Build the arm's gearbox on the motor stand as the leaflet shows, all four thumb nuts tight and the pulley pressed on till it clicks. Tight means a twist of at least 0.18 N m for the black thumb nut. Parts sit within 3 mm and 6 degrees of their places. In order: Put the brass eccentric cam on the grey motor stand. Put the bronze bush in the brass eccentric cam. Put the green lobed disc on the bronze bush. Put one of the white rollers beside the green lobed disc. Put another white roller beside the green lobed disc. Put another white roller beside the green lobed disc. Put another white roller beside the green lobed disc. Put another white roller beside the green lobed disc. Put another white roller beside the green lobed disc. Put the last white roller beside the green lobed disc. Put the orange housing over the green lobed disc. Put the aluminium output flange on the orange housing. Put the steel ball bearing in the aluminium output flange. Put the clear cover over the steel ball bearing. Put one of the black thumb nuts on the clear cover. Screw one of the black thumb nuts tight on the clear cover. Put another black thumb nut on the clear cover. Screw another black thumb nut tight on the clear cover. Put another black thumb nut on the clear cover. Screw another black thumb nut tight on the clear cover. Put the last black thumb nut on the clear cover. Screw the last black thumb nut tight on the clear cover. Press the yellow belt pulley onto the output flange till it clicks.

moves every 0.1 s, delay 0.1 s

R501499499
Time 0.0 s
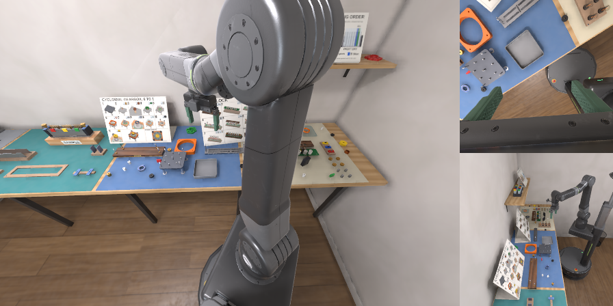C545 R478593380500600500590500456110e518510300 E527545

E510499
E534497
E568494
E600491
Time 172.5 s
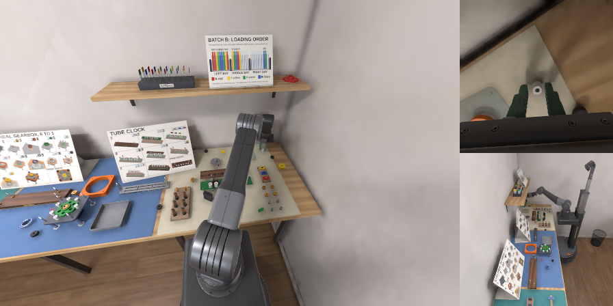C541 R554675458500600500595500470026e514580382 E491541

hold
R499499499501500500474
hold
hold
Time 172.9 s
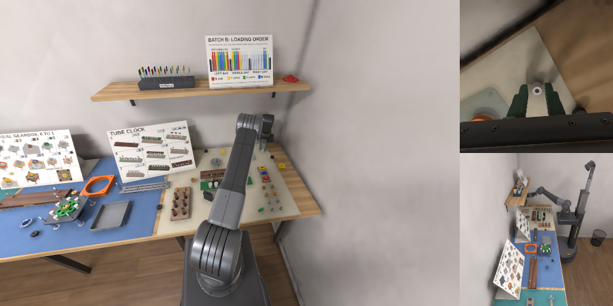C541 R554675458499600500595501470025e514580382 E491541

hold
hold
hold
R499492497
R499485496
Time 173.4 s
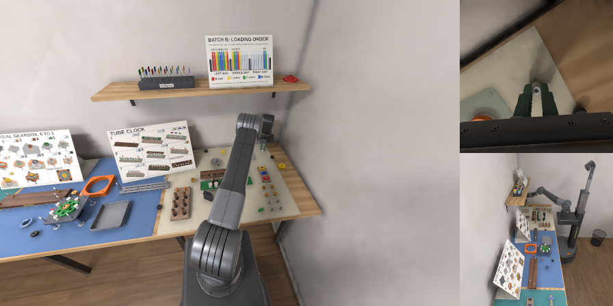C541 R554675458499600500595501470013e514579381 E491541

R499476495
R497470494
R493463488
R487461481499499500500
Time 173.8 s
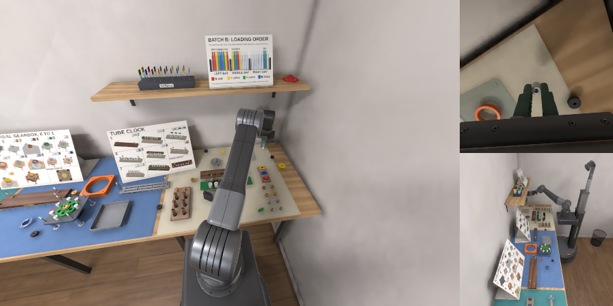C541 R553664456500600501595501470013e513568377 E491541

R480466474499497500500
R474476469500496500500
R472484466500496500500
R472489465499496500500
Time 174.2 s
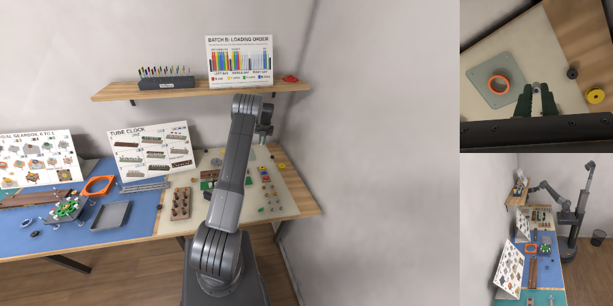C541 R546652446500600501596500473013e508554370 E491541

R471492465499496500500
R470493465500495500500
R469492464500495500500
R469492463500496501500
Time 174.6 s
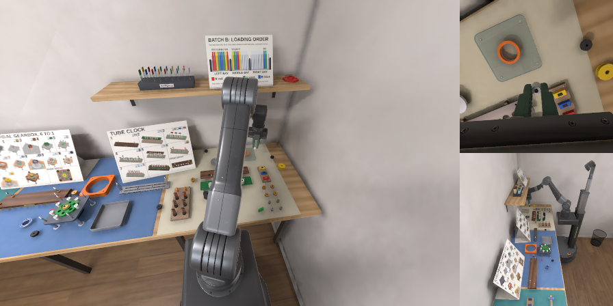C541 R532648429500600500598500481013e499536357 E491541

R470492463499496501500
R470492463499495500500
R470491463500495500500
R470491464500495500500
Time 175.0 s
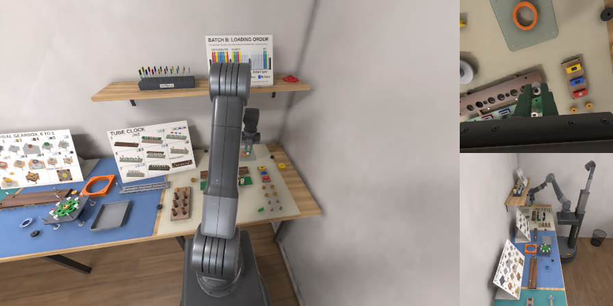C541 R518645414500600500599500488013e492525345 E491541

R468492466500495500500
R465493468499495500500
R463494471499494500500
R461495474500494501500
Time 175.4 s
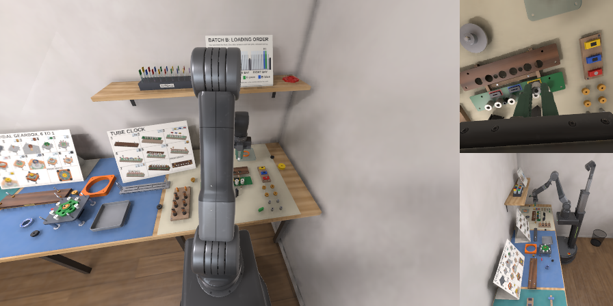C541 R504642399500600500600500496013e485518334 E491541

R459496477500493501500
R457497479500493500500
R456498481500493500500
R456499482500492501500
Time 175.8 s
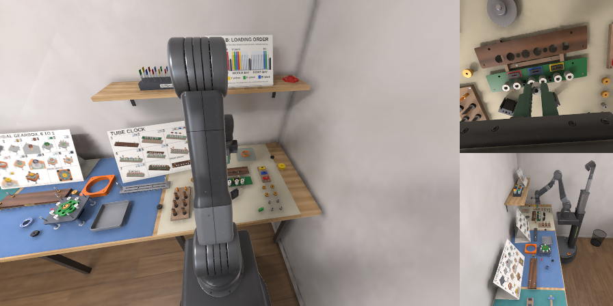C541 R485641390500600500600500506013e477515325 E491541

R456500483500492501500
R456500483500492501500
R456499483499492501500
R456499482499492500500
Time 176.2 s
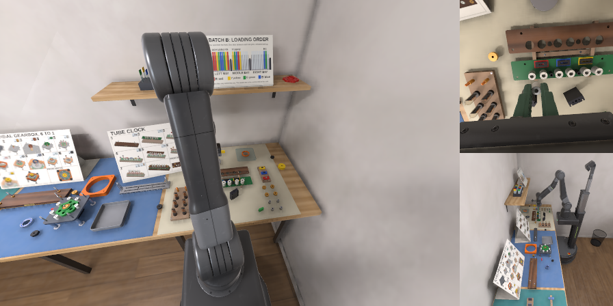C541 R466641383500600500598500518013e471513320 E491541

R456499482500492500500
R456500482500493501500
R456500482500493501500
R456499482500492501500
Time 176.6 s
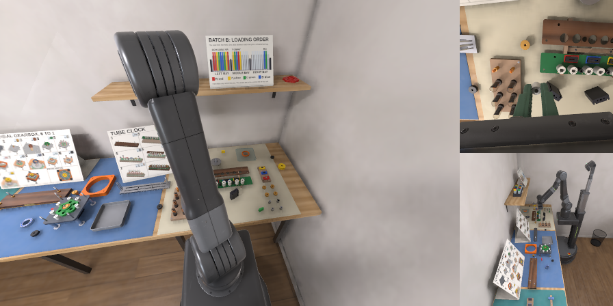C541 R446641375500600500596500529013e464513316 E491541

R456499483500492501500
R456499484500492501500
R456500484500492501500
R456501484499492501500
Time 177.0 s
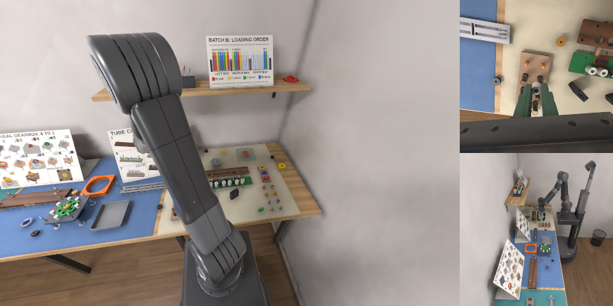C541 R426641368500600500591500541013e456514312 E491541

R456500484499493501500
R457500484500493500500
R457500484500492500500
R457500483500492501500
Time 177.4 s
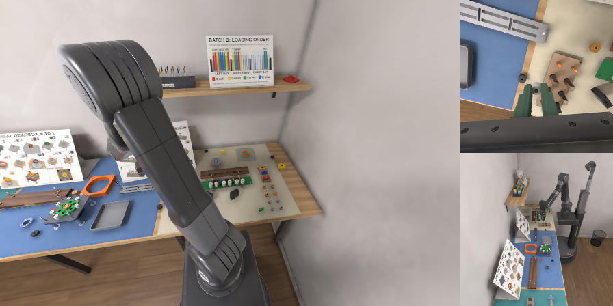C542 R417649366500600500586500550013e458524316 E491541

R457500483500492501500
R457500483500492501500
R458501484499492501500
R458500484499493501500
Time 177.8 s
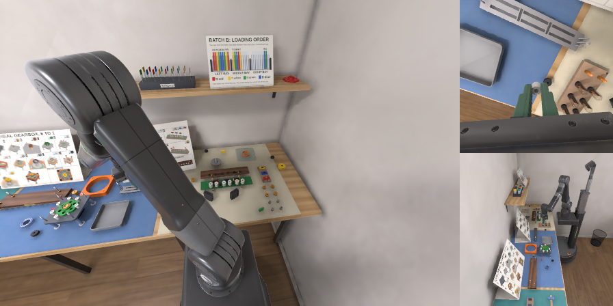C542 R395649358500600500578500562013e446528313 E491541

R457499484500493500500
R456500484500493500500
R456500485500494501500
R457499486500495501500
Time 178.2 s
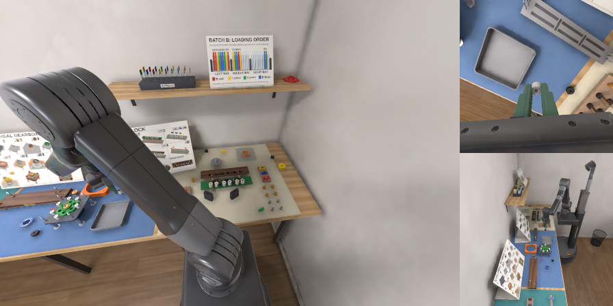C542 R375649352500600499571500570013e435534311 E491541

R456500486500496501500
R456502487500496500500
R456503487500496500500
R456503486500497501500
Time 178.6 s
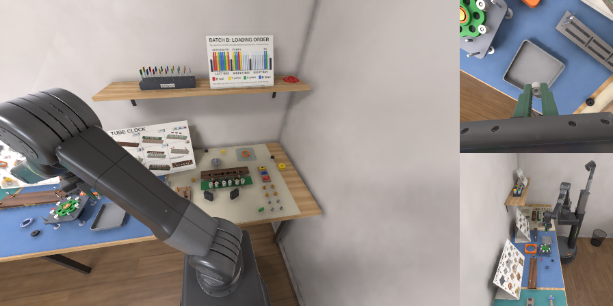C542 R356650346501600500567500575013e423543309 E491541

R456503486500497501500
R456504487500497501500
R457507488500497501500
R460510489500497501500
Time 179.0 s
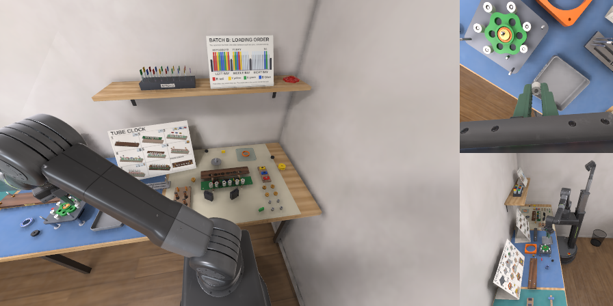C542 R336652340500600500563500578013e411555306 E491541

R470515491
R481519494500499500500
R492518498
R498514500
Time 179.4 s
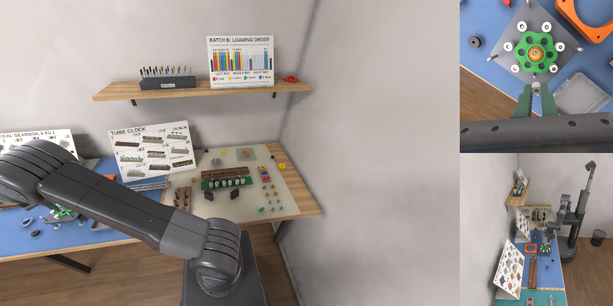C542 R324659337501600500561500579013e404566306 E491541

R500507500
R501502500
hold
hold
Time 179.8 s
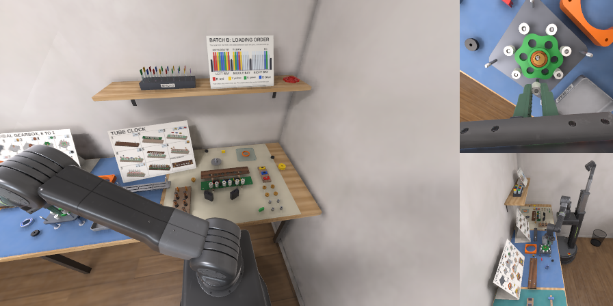C542 R324662337500600500561500579013e403566306 E491541

hold
hold
R502499500
R503499501
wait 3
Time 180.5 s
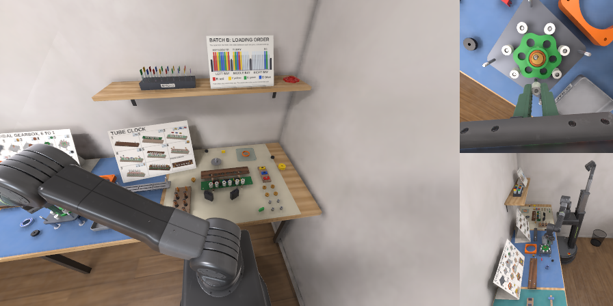C542 R324662337500600500561500579013e403566306 E491541

hold
R500500499
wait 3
R501500500
R501502500
R501503499
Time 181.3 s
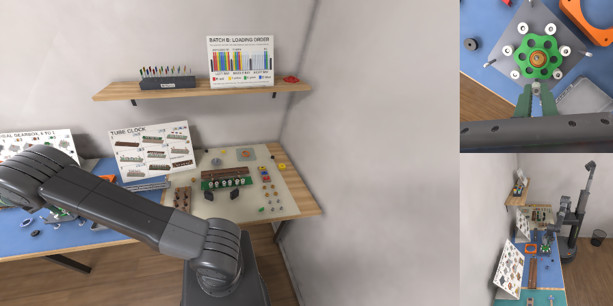C542 R324663337500600500561500579013e403567306 E491541

R502503499
R502502499
R501502500
R501504500
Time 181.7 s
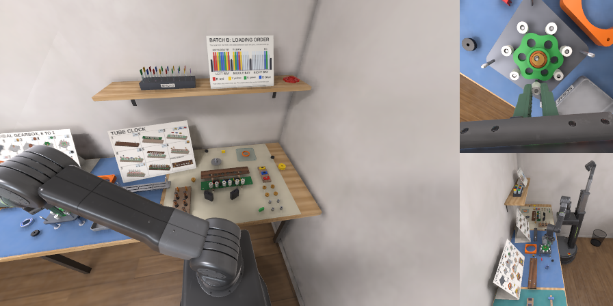C542 R324664337500600500561500579013e403567306 E491541

R501504499
R501503499
R501502499
R501502499
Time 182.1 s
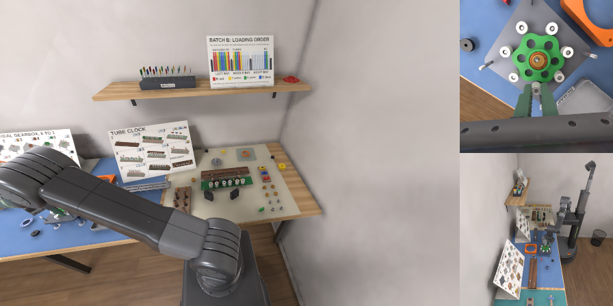C542 R324666337500600500561500579013e402568306 E491541

R501502499
R501503499
R501503499
R501502499
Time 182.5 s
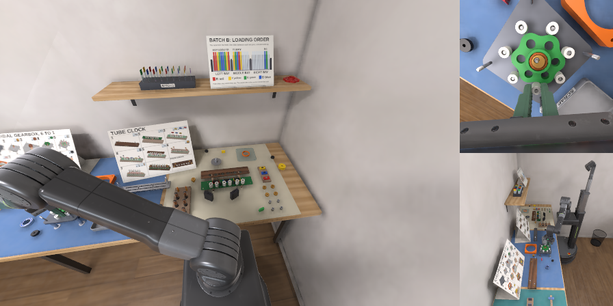C542 R324667337500600500561500579013e402569306 E491541

R501502499
hold
hold
R502500499500500500514
R502500499500500500513
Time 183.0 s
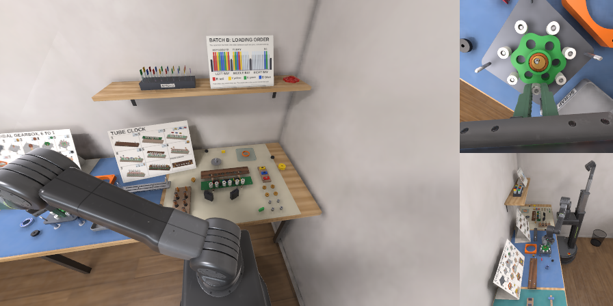C542 R324668337500600500561500579013e402569306 E491541

hold
hold
R501499500
hold
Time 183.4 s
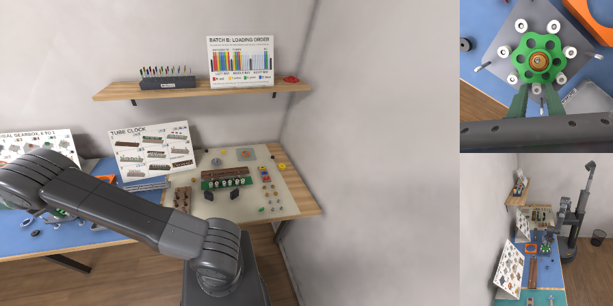C542 R324668337500600500561500579026e402569306 E491541

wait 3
R501493500500502501500
R501486499500505501500
R502477499500508500500
R501471499500510500500
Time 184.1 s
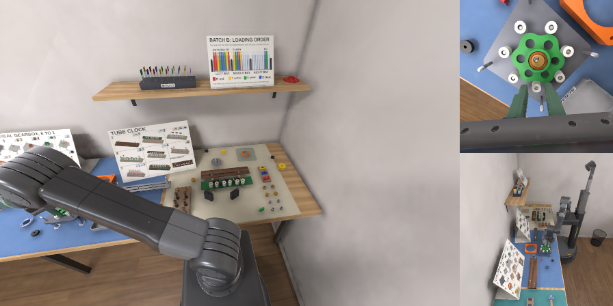C542 R324664337500600500565500576026e404566306 E491541

R500469500500511500500
R500471500500511500500
R500477500500509500500
R500483500500506500500
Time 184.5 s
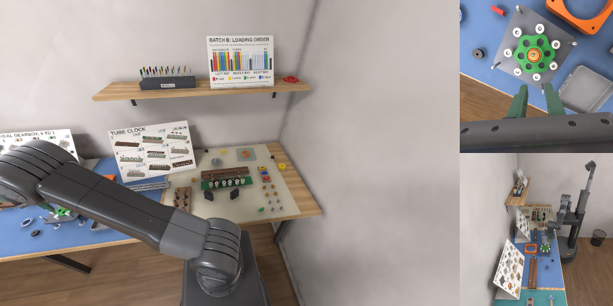C542 R324652337500600500577500564026e406562305 E491541

R501490500500503500500
hold
hold
hold
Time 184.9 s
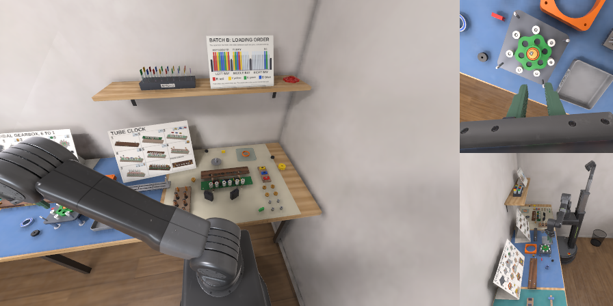C542 R324648337500600500579500561026e407561305 E491541

B500503500
B500513500
B500527500
B501540500
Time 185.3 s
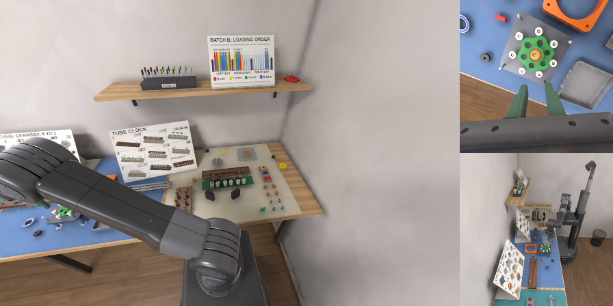C542 R319648336499600500579501561026e402561304 E491541

B501549499
B501554499
B501555500
B500552500
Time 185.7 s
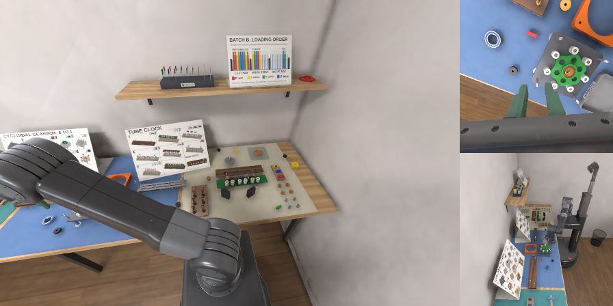C542 R313645333500600500579500561026e396558302 E491541

B500545500
B501534500
B501521500
B500508499
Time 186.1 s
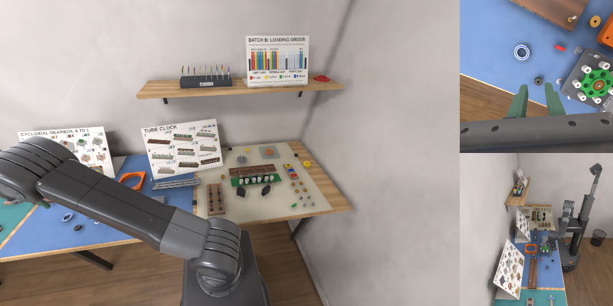C541 R323645327500600500579500562026e407556296 E491541

hold
hold
hold
hold
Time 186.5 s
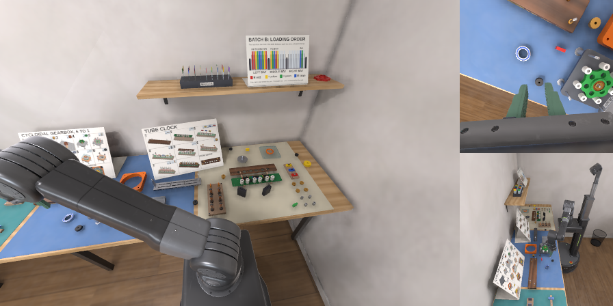C541 R324644327500600500579500562026e407557296 E491541

hold
hold
R504499505500502500500
R506500511500503500500
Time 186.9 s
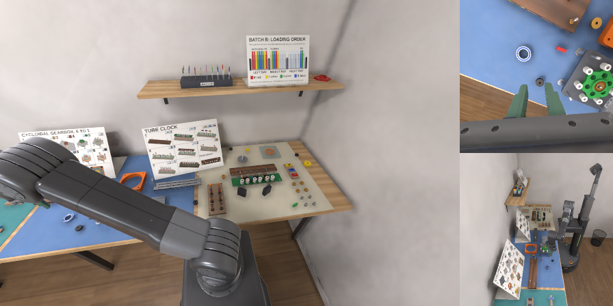C541 R325648336500600500580500560026e407561304 E491541

R509501518500505500500
R511501524500507500500
R514501530500509500500
R517501536500511500500
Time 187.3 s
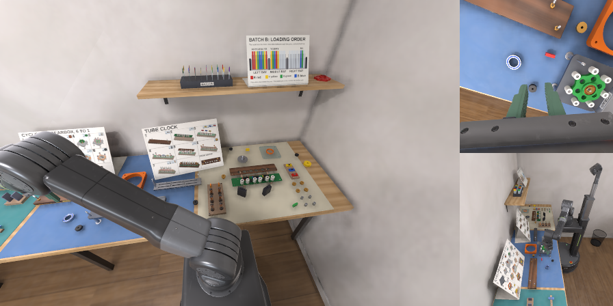C541 R329649346500600500586500552026e409560309 E491541

R518502538500512500500
R518503537500511500500
R517504537500511500500
R517506537501511500500
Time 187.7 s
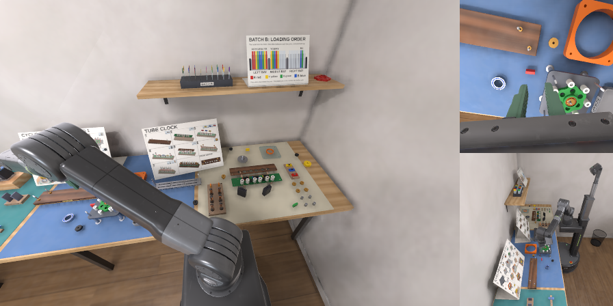C541 R337651363500600499593500536026e412560318 E491541

R517511535501510500500
R517516532500509500500
R516522529500508500500
R515525526500507501500
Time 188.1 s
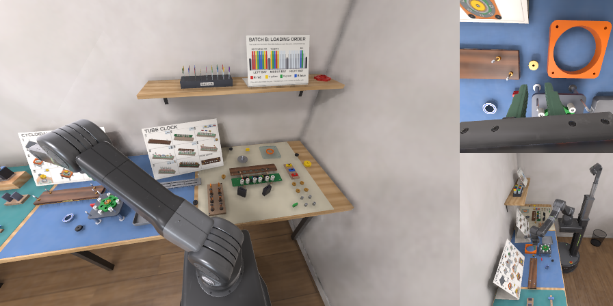C541 R343654369500600500597500523026e412560319 E491541

R513524522500506500500
R510520518501504500500
R508516512501503500500
R506511508
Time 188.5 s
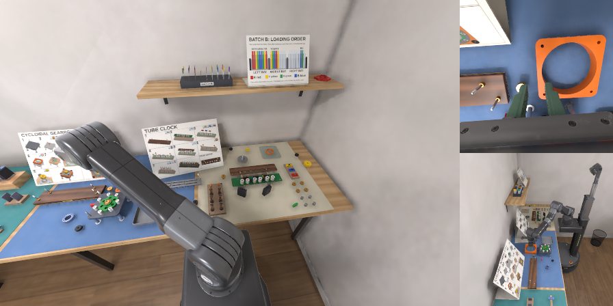C541 R347664377500600500599500516026e412565324 E491541

R504505504500501500500
hold
hold
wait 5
R501502498
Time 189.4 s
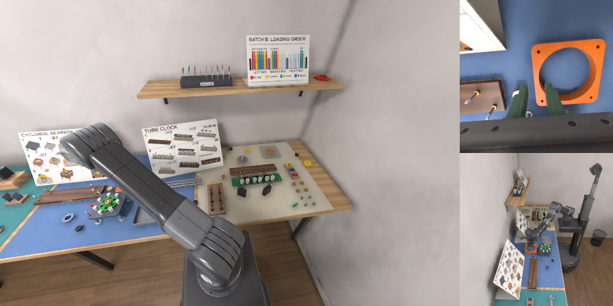C541 R348666379500600500599500515026e412566325 E491541

R501506498
R502510499
R502513500500501501500
R502517500
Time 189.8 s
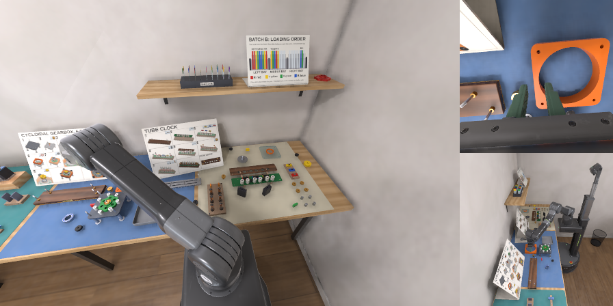C541 R348670379500600500599500515026e411568326 E491541

R502520499
R502518499
R501514499
R500510499
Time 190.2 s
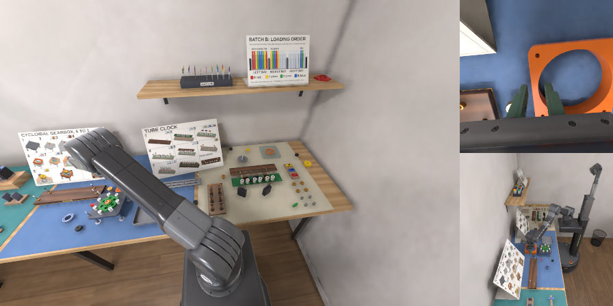C541 R349678379499600500599501514026e409571327 E491541

R500507499
R501503499
hold
hold
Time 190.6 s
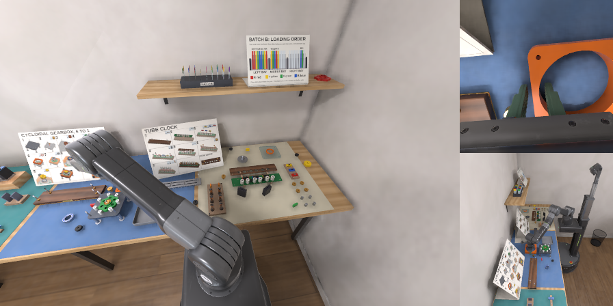C541 R348681378499600500599501514026e409573327 E491541

hold
R500499500
R500499501
R500499501
hold
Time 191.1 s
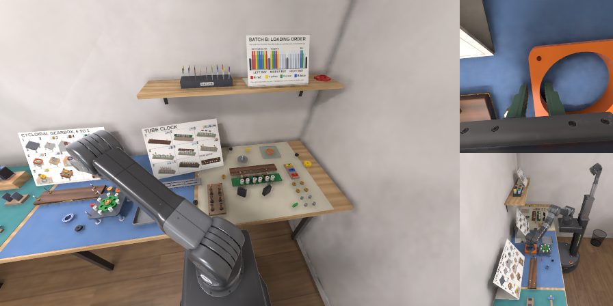C541 R348681379499600500599501514026e409573327 E491541

hold
R501499499500500500474
hold
hold
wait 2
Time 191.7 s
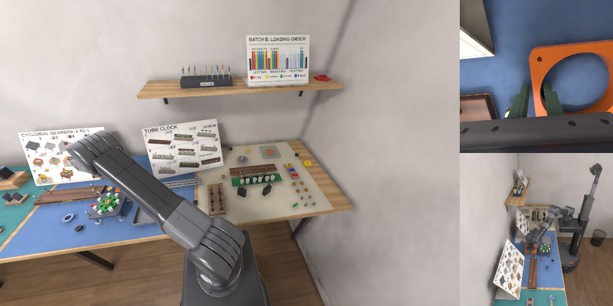C541 R348681379499600500599501514010e409574327 E491541

hold
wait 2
R502494499
R502488499
R502481500
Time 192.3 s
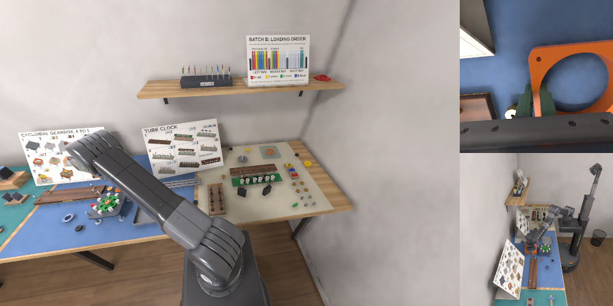C541 R349682387499600500599501514010e410576335 E491541

R502476500
R501470500
R501465499501500499500
R501464499
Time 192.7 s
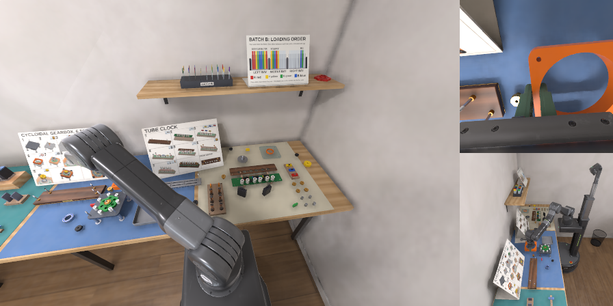C541 R348667379500600500599500514010e412566325 E491541

R500464499
R500465497
R501467493
R500473484
